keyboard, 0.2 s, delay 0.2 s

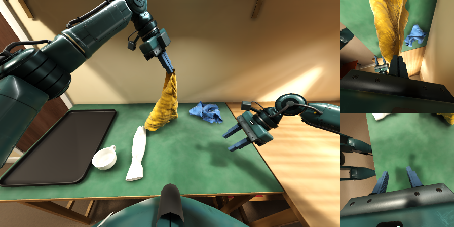R 226 370 274, -57 82 0, 0 1 100, 50. L -2 159 453, 49 87 0, 41 -23 88, 2. Base. Head 0 40. Camera 1310, 0 64 77, 100 0 0

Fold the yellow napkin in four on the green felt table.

L> d11 r15 s16 k2 q4 l2 x2
